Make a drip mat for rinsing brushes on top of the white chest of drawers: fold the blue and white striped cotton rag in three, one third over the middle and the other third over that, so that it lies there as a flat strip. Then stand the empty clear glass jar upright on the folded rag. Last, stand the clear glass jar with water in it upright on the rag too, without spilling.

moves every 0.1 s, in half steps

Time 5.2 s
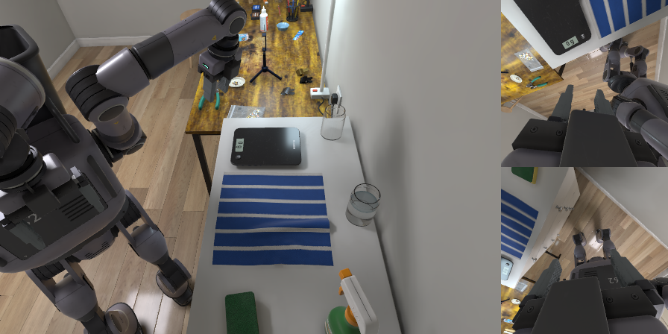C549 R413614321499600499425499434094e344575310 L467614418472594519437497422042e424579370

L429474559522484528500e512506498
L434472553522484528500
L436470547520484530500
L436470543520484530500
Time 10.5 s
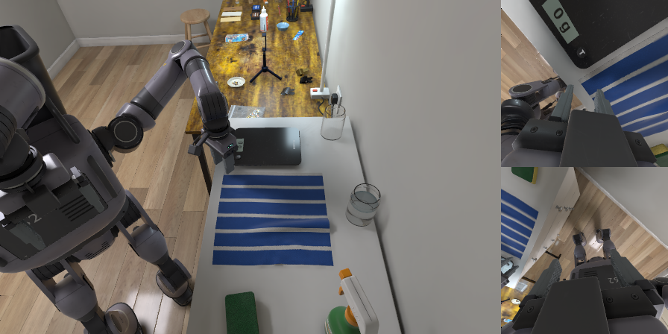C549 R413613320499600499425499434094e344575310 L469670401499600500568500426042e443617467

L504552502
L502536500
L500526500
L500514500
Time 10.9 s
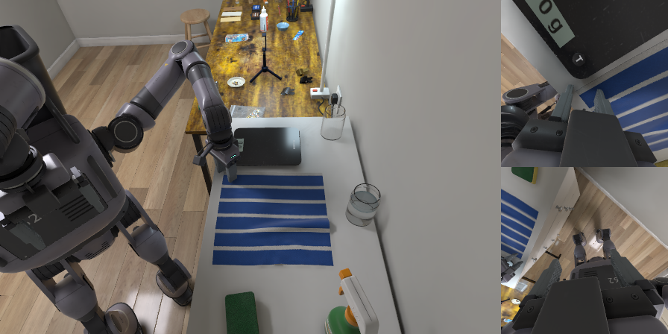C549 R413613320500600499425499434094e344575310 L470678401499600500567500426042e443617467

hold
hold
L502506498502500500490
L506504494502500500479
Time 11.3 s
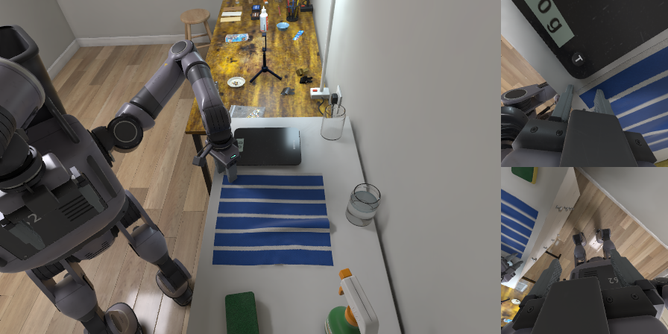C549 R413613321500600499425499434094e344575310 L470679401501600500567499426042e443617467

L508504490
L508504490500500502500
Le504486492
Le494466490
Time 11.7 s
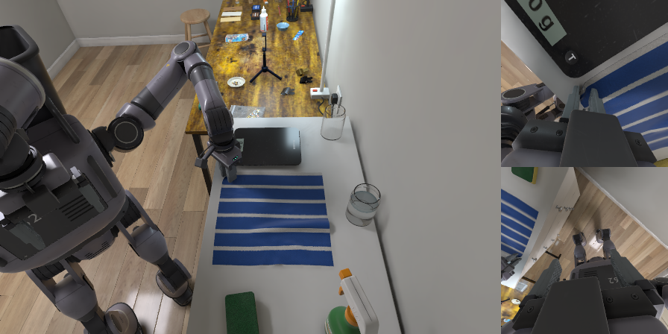C549 R413613321500600499425499434094e344575310 L472679399500600499567499426021e445618466

Le490454488
Le490452484
Le488450482
Le488452478
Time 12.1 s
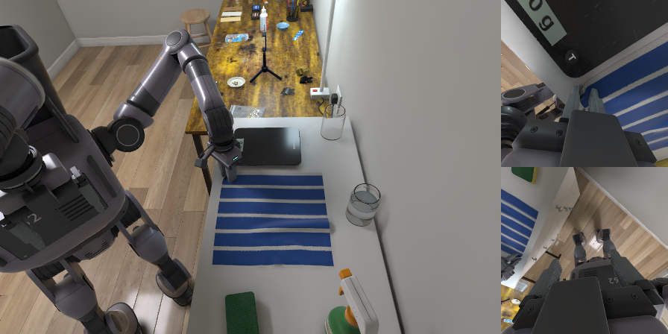C549 R413614320500600499425499434094e344575310 L472678399500600500567499426021e442608463

L500504500500500502490e490454476
L502504496500500502490e500478484
L506504494500500500490e508504496
Le510512500
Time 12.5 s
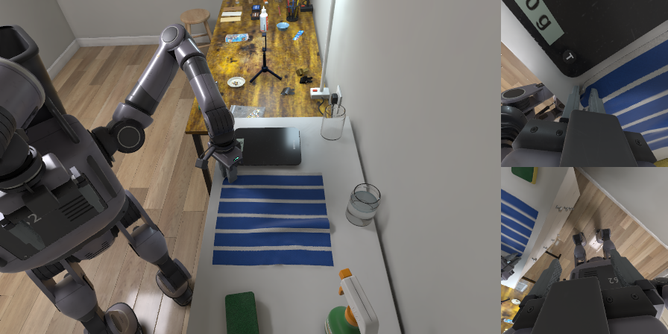C549 R413613320500600499425499434094e344575310 L472678398500600499567499426019e441603460

hold
L500504500502500502495
L500502498502504502495
L508494490506514504500
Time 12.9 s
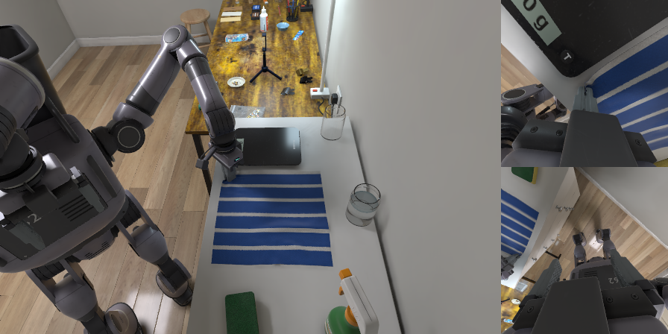C549 R413613320500600499425499434094e344575310 L473678398500600500567500426003e442603460

L518484482510526504500
L524478476512532506500
L526474476512534506500
L526474476512534506500
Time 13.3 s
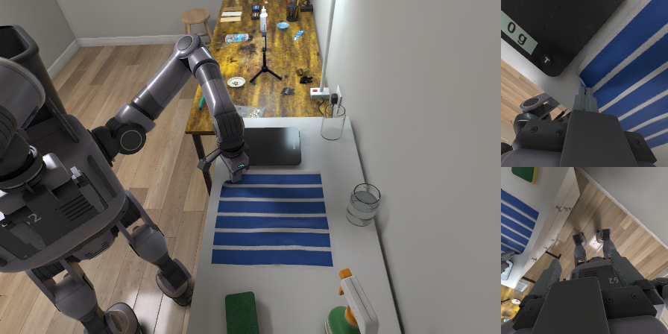C549 R413613321500600499425499434094e344575310 L478673393497599510546510412003e451607455

L526474476512534504500
L524474474512534504500
L524472472510534504500
L524470468510534504500
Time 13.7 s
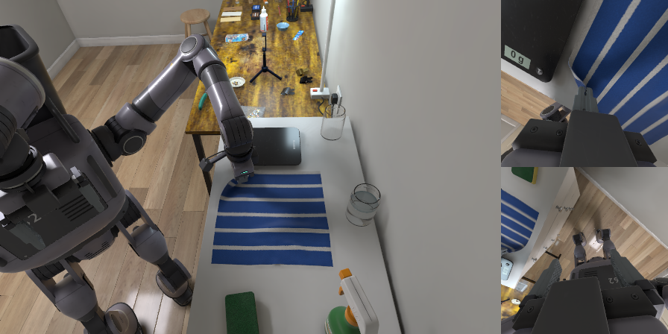C549 R413613320500600499425499434094e344575310 L483668387497598519522519404003e457603444

L524468464512534504500
L522466458514534502500
L522464452512534500500
L520460446512534500500
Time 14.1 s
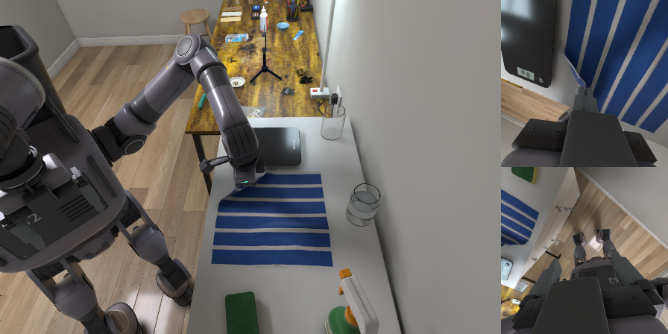C549 R413613320499600499425499434094e344575310 L488660378501596529498529404003e459596430

L515460438512534500500
L495468428512534500500e503484422
L475480420510530498500e513504430
L451500424508524498500e515512438
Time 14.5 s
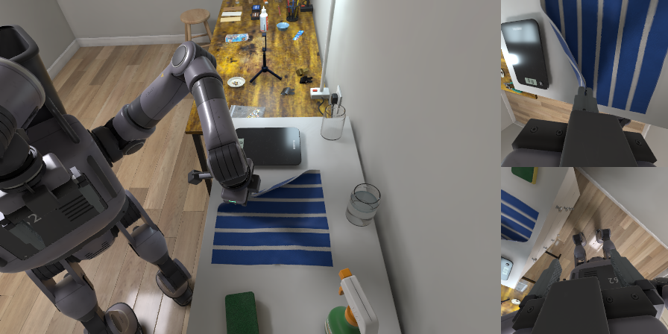C549 R413613320499600499425499434094e344575310 L485654362509593535476537410003e460592413

L435520437508520498500e512514450
L436542471508524496500e508512470
L446558504510530494500e514520494
L462564530510534494500e520528514
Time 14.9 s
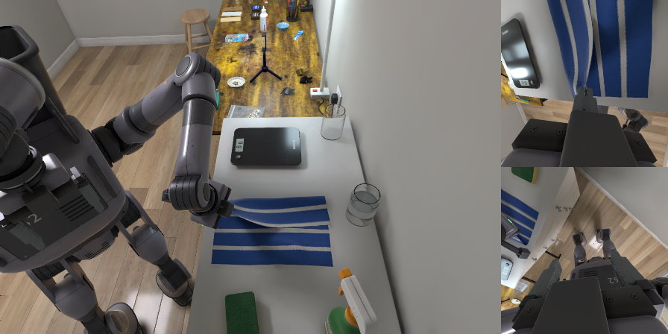C549 R413613320500600499425499434094e344575310 L473664358520590539460544420003e463596406

L472562540510532494500e518524520
L478556540508528496500
L482542532506522498500
L490524518504512498500
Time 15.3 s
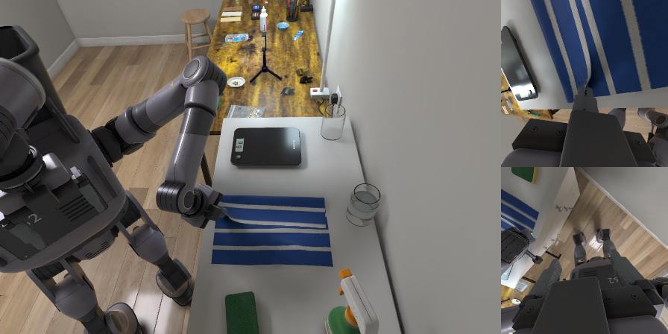C549 R413613321499600499425499434094e344575310 L468674365530587539447550431003e466600409

L498508506502504500500
hold
hold
L500500500500500500519
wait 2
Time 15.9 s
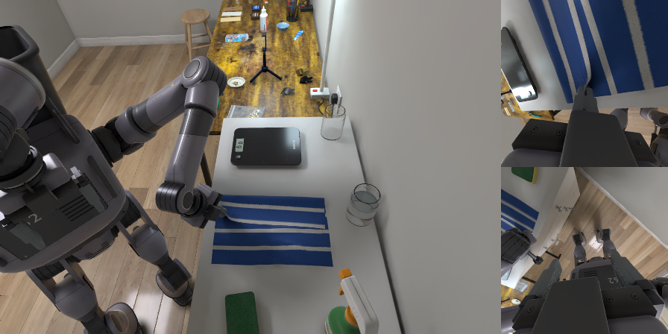C549 R413614320499600499425499434094e344575310 L469675366530587540447550432003e466600409

hold
hold
hold
L498494498
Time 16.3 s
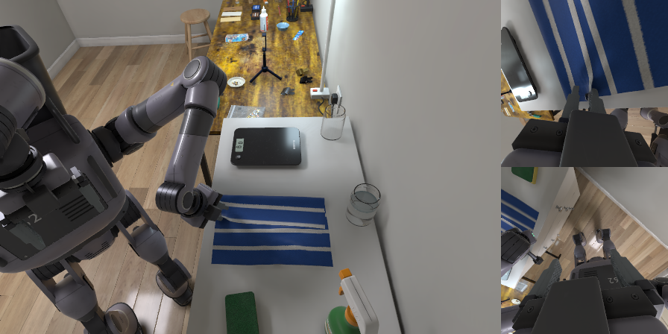C549 R413613320499600499425499434094e344575310 L469675366530587540447550432022e466600409

L496476494
L492458486498500500520
L490444472494502506500
L492442460488506512500
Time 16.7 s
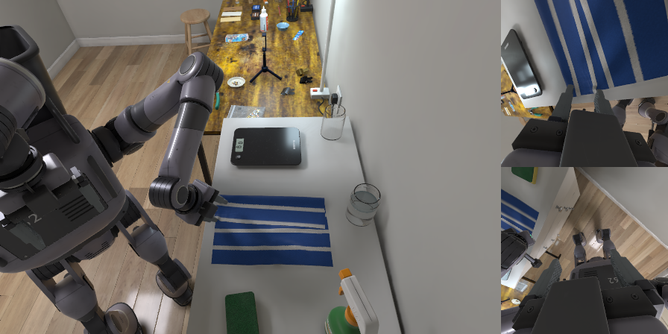C549 R413613320499600499425499434094e344575310 L467667362529588538446548431042e464597409

L500458450482508518500
L504478444478510522500
L505492438474512524500
L503500432474512524500
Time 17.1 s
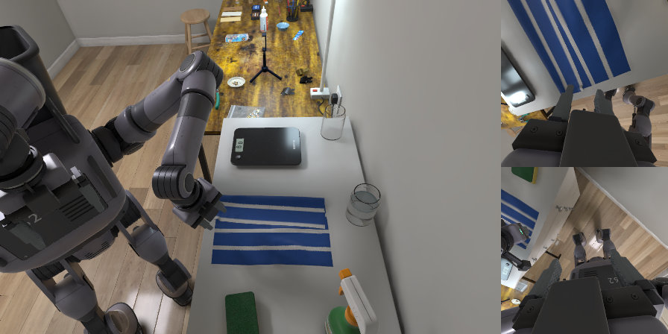C549 R413614320499600499425499434094e344575310 L467661351518596522435528429042e464597410

L499508426474510522500
L497514424476510522500
L497514434480510518500
L498510452484506514500
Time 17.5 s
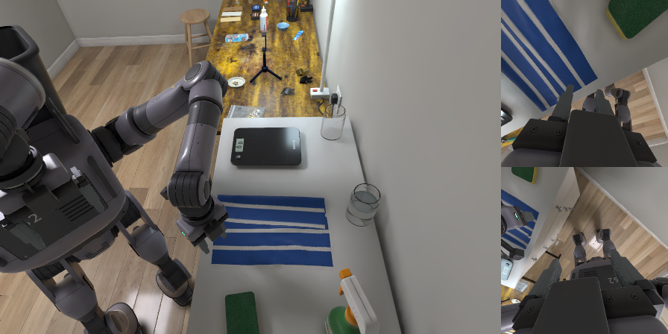C549 R413614320499600499425499434094e344575310 L467663335503600504427505432042e467601405

L498506476
hold
L500500500
L500500500e504506502
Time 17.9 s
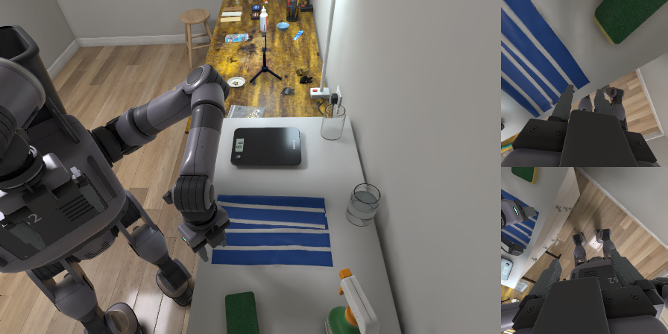C549 R413613320499600499425499434094e344575310 L467664332500600500426500432042e467602404

hold
hold
L500516502
L500534504
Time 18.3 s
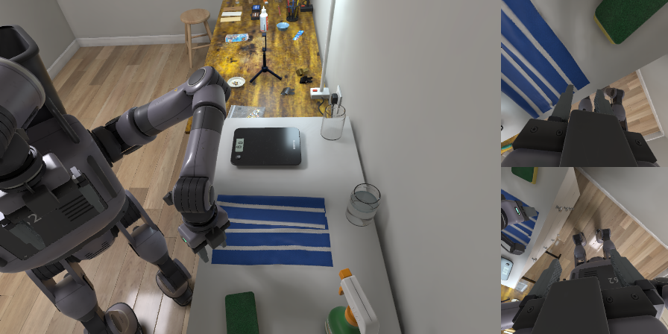C549 R413613320500600499425499434094e344575310 L467665332500600500426500432042e468603404

L500548504
L502552504
L500546502
L500536500500498500500
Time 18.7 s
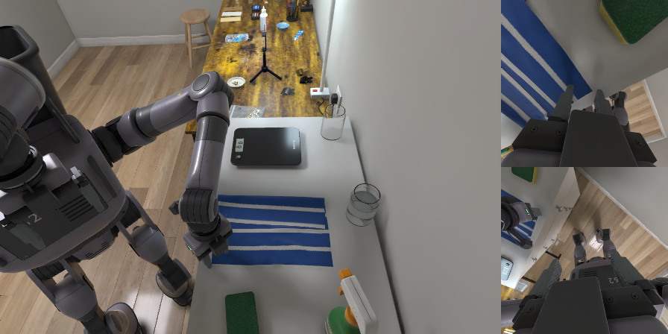C549 R413613321499600499425499434094e344575310 L467676333500600500427500432042e469607404

L500526500
L500520500
L500512500
hold
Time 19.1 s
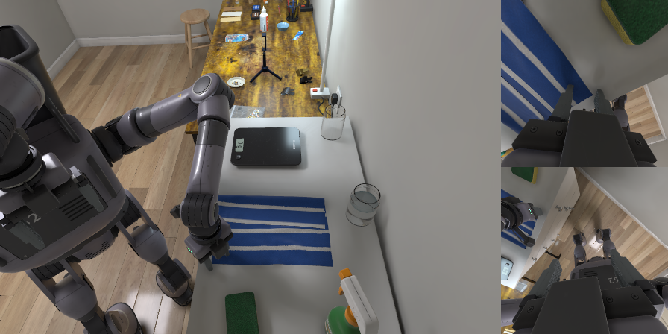C549 R413613321500600499425499434094e344575310 L467679333501600500427501432042e470608403

hold
L504506504500500502490
L506504506500500502479
L510504510
L510504510500500500460
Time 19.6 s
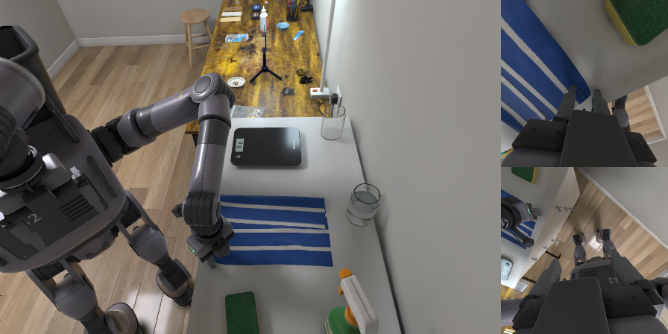C549 R413614320500600499425499434094e344575310 L468678334500600501427501432021e470608404

L508504508498500500490
L506504506500500502495
L506504506
hold
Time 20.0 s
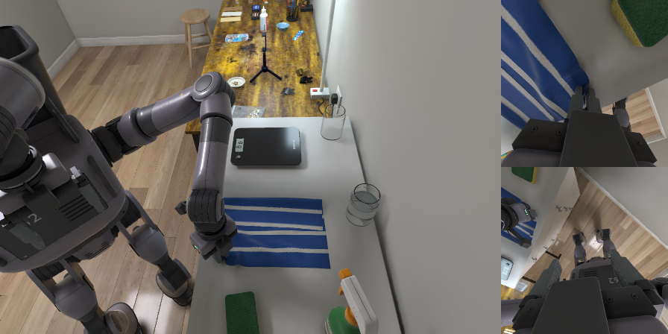C549 R413613321500600499425499434094e344575310 L469678335500600500427500432005e470608406

L502504502500500500500
L502504502500498500500
L512494510496488502500
L522484518492474506500
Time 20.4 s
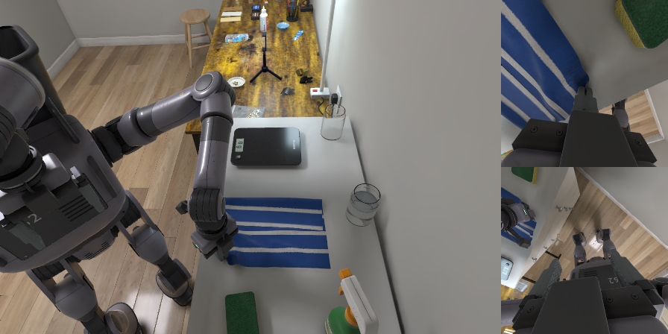C549 R413614320500600499425499434094e344575310 L470678336500600499429499429002e470608407

L528474522488466506500e504512552
L528472524488464506500
L530472524488466506500
L530472522490466508500
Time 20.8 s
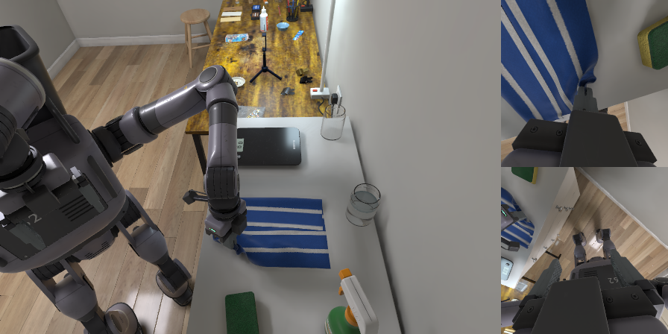C549 R413613320499600499425499434094e344575310 L476673341496599490449489415002e471611418

L530470524490464506500
L528470528488464506500
L528468532488464506500
L530466536488466504500
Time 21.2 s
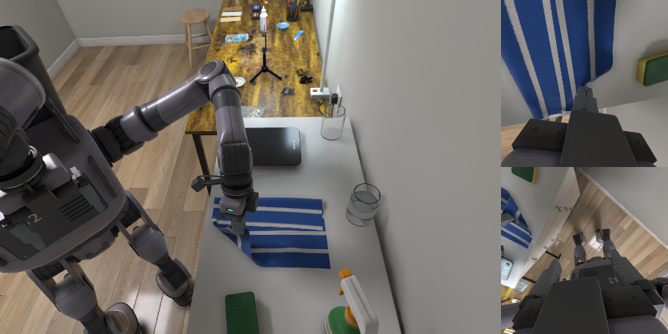C549 R413613321499600499425499434094e344575310 L482666347495598480474479406002e469613429

L530460540488466502500
L528456550488464502500
L525454558488464502500
L519454564488466500500
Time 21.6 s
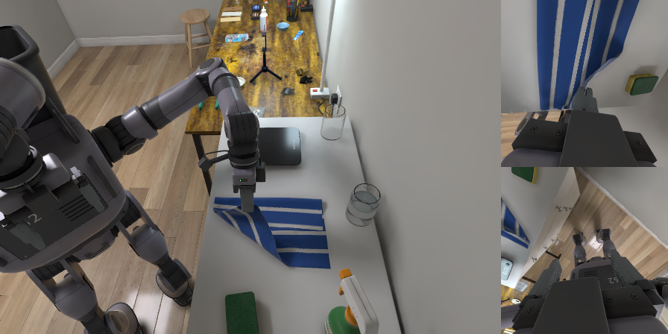C549 R413613320499600499425499434094e344575310 L488658356500596471496471404002e466619441

L503462576488468500500
L483474588488470500500
L457498588492474500500
L439522575494478498500
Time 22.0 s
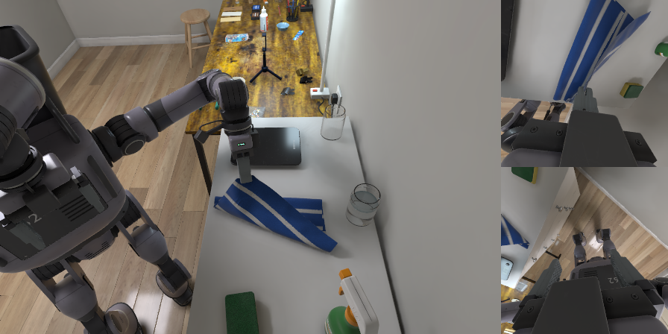C549 R413613321499600499425499434094e344575310 L485652375508592462520462410002e461637455

L440546541494476498500e470604528
L448564508492472498500e470578518
L458574478490468496500e472552518
L468574464488468496500e478536512
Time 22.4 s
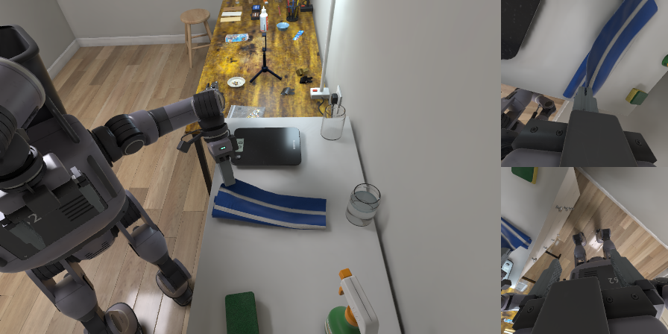C549 R413614321499600499425499434094e344575310 L474664378519590459536455418002e455655459

L474564464490474496500
L480548470492480498500
L488528482494488498500
hold
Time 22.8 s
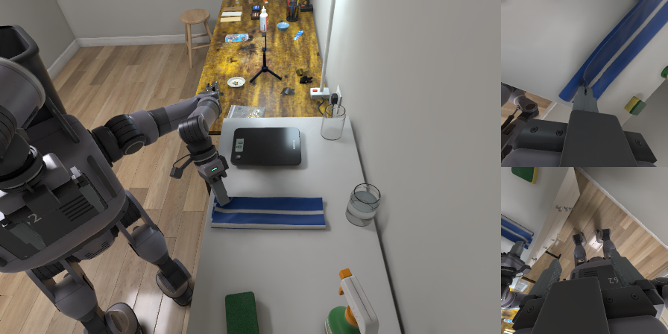C549 R413613320499600499425499434094e344575310 L470674372527587458547450427002e453657460

hold
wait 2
L500500500500500500520
hold
hold
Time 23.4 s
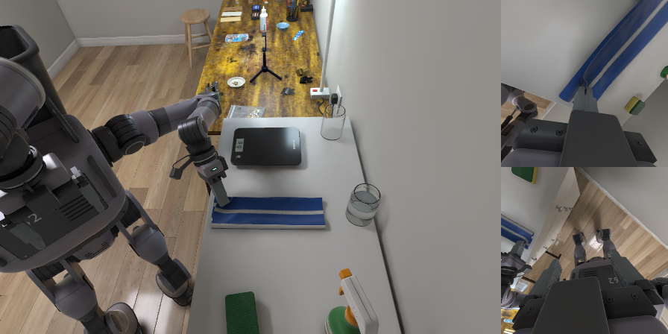C549 R413613320499600499425499434094e344575310 L470675372527586458547450427014e453658460

hold
L500496502
L498478506
L496460514502500500540
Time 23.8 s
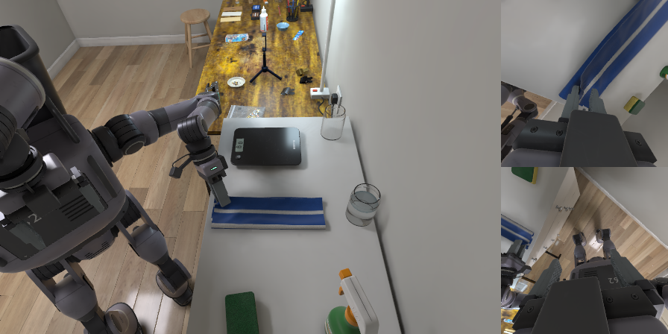C549 R413613320499600499425499434094e344575310 L470674372527586458547450427022e453657460

L506444528504500498540
L524440542508502496540
L552456554514506494532
L575474565520508492500
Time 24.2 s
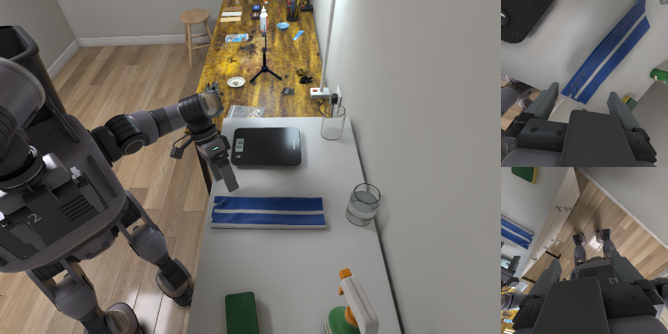C549 R413613320500600499425499434094e344575310 L475661381529588462544453423094e455656459

L583482571522508490500
L585482571520508488500
L587482571520508488500
L587482571522508488500
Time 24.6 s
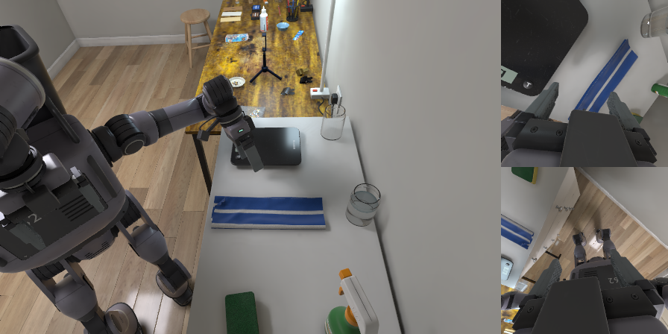C549 R413613320500600499425499434094e344575310 L493657395533590473535462415094e454657459

L587480571522508488500
L587480573522508488500
L587480571522508488500
L589480571522508488500
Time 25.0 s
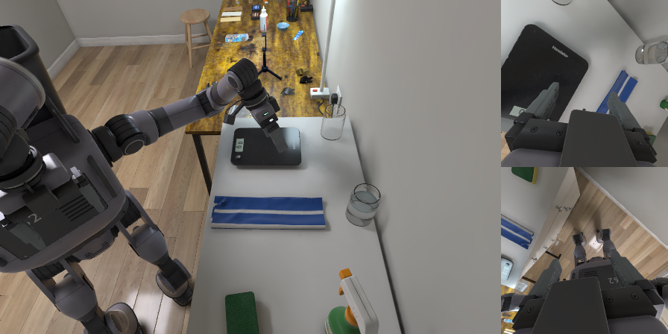C549 R413613320500600499425499434094e344575310 L509654409538591483528471408094e456653459

L589480571522508486500
L587480571522508486500
L589480571522508488500
L589480571522508488500
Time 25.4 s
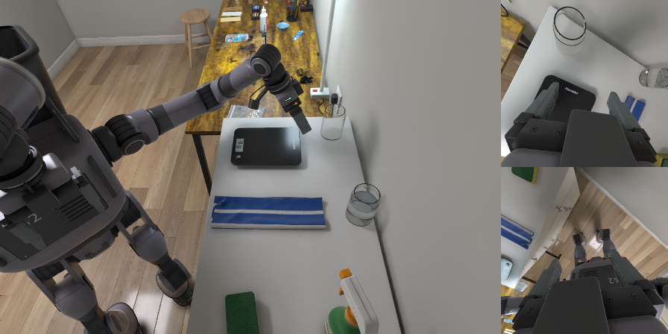C549 R413613321500600499425499434094e344575310 L527649424544590494520483404094e458646458

L585480569522508488500
L581480565522508488500
L566484551518506490500
L544490534512502492500
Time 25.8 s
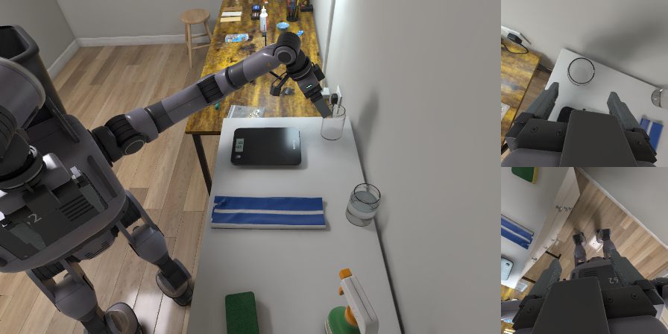C549 R413613320500600499425499434094e344575310 L545645438550586504513497401094e461638455

L524494520
L510498508504500496500
hold
hold
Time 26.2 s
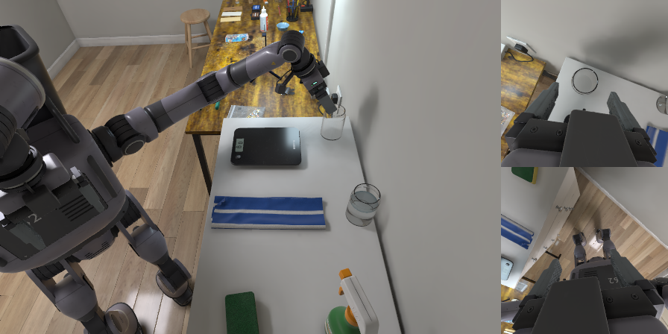C549 R413613320500600499425499434094e344575310 L548644441553585507513500401094e461636455

L502518498
L506536498
L510550500
L512556500
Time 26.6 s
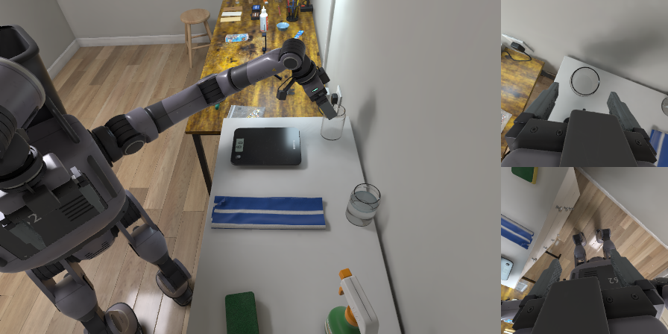C549 R413614321499600499425499434094e344575310 L549651441553585507513500401094e460639456

L516554502
L520548502
L522544502
L524540502
